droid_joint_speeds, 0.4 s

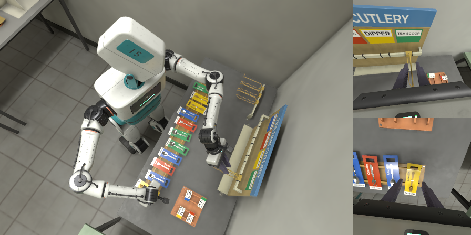R joints 102 50 -114 92 101 -83 25, 463 -309 72, -14 -3 -99, 22 -98 0, 67. L joints 107 10 -90 70 68 -81 82, 672 38 306, 64 5 -76, 30 -94 18, 26. Torso joints 300. Base. Camera 543 -257 1311, -21 29 -93, 71 70 5

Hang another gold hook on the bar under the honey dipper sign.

[0.00, 0.00, 0.00, 0.00, 0.00, 0.00, 0.00, 0.48, 0.13, 0.49, 0.00, 0.67, 0.04, -0.15, 0.14, 0.80, 0.000, 0.000, 0.000, 0.000]
